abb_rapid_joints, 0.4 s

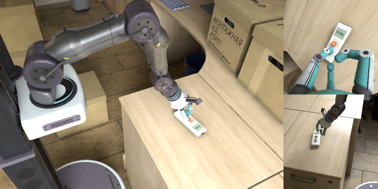R joints 13 63 108 -24 163, 521 -106 81, 53 -12 -84, -84 -11 -52, 9, tips 0 0 123, 14 8 91, -14 8 91. Torso joints 680. Camera 78 -606 802, 30 65 -70, 91 -42 1
MoveAbsJ [13.1,62.7,107.6,-23.6,162.5], vmax, fine, tool0;
g_MoveTo 8.6;
Set_thumb [0.0,0.3,123.3];
Set_index [14.1,8.2,91.0];
Set_middle [-14.1,8.2,91.0];
Set_torso [680.4];

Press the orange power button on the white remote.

MoveAbsJ [13.3,69.6,99.5,-22.4,162.7], vmax, fine, tool0;
g_MoveTo 8.7;
Set_thumb [0.0,0.2,123.4];
Set_index [14.3,8.1,90.9];
Set_middle [-14.3,8.1,90.9];
